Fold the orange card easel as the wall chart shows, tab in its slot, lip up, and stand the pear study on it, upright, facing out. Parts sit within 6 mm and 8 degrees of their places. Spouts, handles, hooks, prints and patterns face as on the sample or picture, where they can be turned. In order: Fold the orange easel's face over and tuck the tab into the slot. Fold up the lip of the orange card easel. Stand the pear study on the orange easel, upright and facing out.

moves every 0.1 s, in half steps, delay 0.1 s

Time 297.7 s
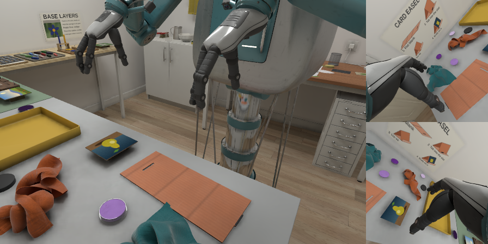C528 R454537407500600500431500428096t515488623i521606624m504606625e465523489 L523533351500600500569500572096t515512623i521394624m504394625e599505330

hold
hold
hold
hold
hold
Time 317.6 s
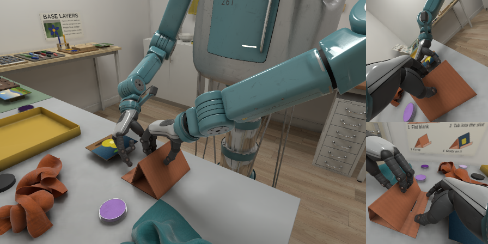C528 R477594382551576461439500421041t515509624i515585625m506544574e486536487 L492585370480597512582523448027t515476625i521434626m504433626e577503334

R499502502 L501500498t500496499i499502499m500501499
R495510506 L511502494t501490497i499505498m500502498
R489516509 L519502490t501487496i499507497m500504498
R491516508 L516502493t501488497
R496512505500502500500 Lt501488497i500510497m500506498
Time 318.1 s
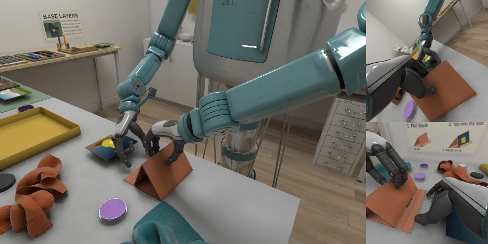C528 R475597384551577461439500421041t515509624i515585625m506544574e485536487 L495585368480597512582523448025t515474624i521434625m504433625e580503332

R502512501 L504500498503500503500i500510498
R503508497 L507498498508500507500
R505504494 L511496494511500512500t500488498
R508504494 L513494490513500516500
R512504492 L512496489511500515500
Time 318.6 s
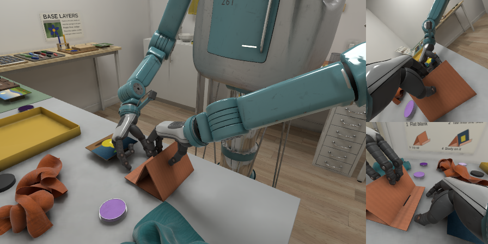C528 R476599383551577460438500421041t515509624i515585625m506544574e485536486 L496584368475595517581531450025t515474624i521435625m504434625e586508334

R516502487 L511498491510500513500
R517500486 L507500492506500511500
R516500487
R511500491 L501502496
L500504500
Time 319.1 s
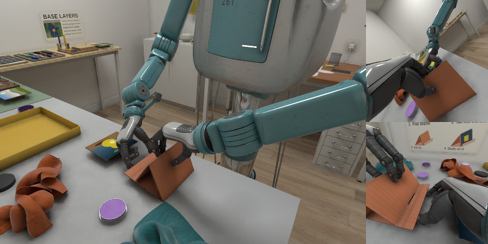C528 R480599380551577460438500421041t515509624i515585625m506544574e488538484 L498582366467592523578540452025t515474624i521435625m504434625e594516338

R501502498 L495508506497500495500
R500502500 L489514509492500488500
R499502502 L487520512489500485500t501491498i500507498m501504499
R496502502 L487524512489500485500t500495499i500505499m501503500
L487528512489500485500
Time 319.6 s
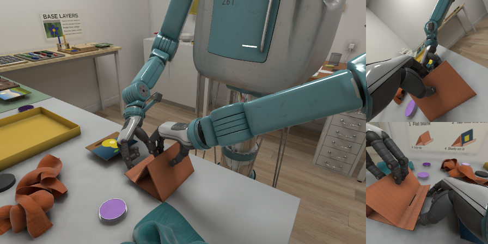C528 R480599380551576460438500421040t515509624i515585625m506544574e488538484 L497584367474595517581531450025t515475624i521435625m504434625e589512335

L491530511490500487500
R500498497t500499500
R505496494t500499500 L500522503
R511492491
R513488488
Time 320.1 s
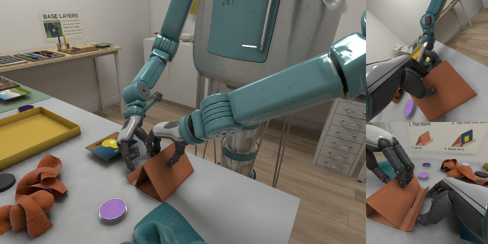C528 R480598380550577460438500421040t512509624i515585625m506544574e488538484 L495585368480597512583523449026t515475624i521434626m505433626e581505333

R516486485t505498500
R518486482t508498500
R521488481t509498500
R524490478t512499501
R524494478t513499501i503500501
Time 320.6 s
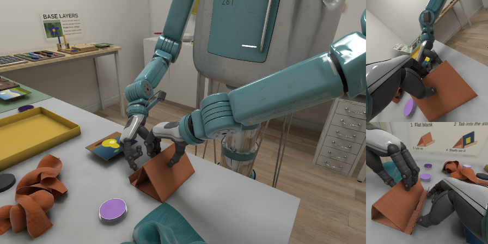C528 R483596378550577461438500422041t508508623i513585625m506544574e492539483 L495585368481597512583522449027t514476624i521435625m505434626e581505333

R524498478t514499501
R523504483t515500501
R519508487t509501501i502499500
Rt498506500i500495500m500500499
Rt497511500i500490500m500500497
